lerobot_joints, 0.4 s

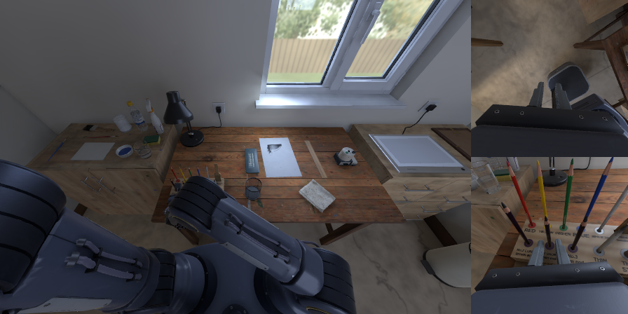R joints -68 83 -9 86 -102 42 145, 430 253 66, 80 17 -57, 21 -98 0, 23. L joints 99 -20 -1 119 4 61 -51, 25 474 283, 0 0 -100, 77 -64 0, 23. Torso joints 520. Base. Head 0 50. Camera 48 3 780, 64 0 -77, 0 -100 0
{"right_j1.pos": -68.3, "right_j2.pos": 83.0, "right_j3.pos": -9.0, "right_j4.pos": 86.4, "right_j5.pos": -102.1, "right_j6.pos": 41.7, "right_j7.pos": 144.6, "right_grip.pos": 21, "left_j1.pos": 99.3, "left_j2.pos": -19.8, "left_j3.pos": -0.9, "left_j4.pos": 119.0, "left_j5.pos": 3.7, "left_j6.pos": 60.9, "left_j7.pos": -51.4, "left_grip.pos": 21, "t1.pos": 520.3, "forward.pos": 0.0, "left.pos": 0.0, "turn_left.pos": 0.0, "pan.pos": 0.0, "tilt.pos": 49.9}

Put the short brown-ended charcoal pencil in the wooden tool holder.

{"right_j1.pos": -68.9, "right_j2.pos": 81.9, "right_j3.pos": -8.6, "right_j4.pos": 87.8, "right_j5.pos": -101.7, "right_j6.pos": 42.1, "right_j7.pos": 144.6, "right_grip.pos": 21, "left_j1.pos": 99.3, "left_j2.pos": -19.8, "left_j3.pos": -1.0, "left_j4.pos": 119.1, "left_j5.pos": 3.7, "left_j6.pos": 60.8, "left_j7.pos": -51.5, "left_grip.pos": 21, "t1.pos": 520.4, "forward.pos": 0.0, "left.pos": 0.1, "turn_left.pos": 0.0, "pan.pos": -0.1, "tilt.pos": 49.9}
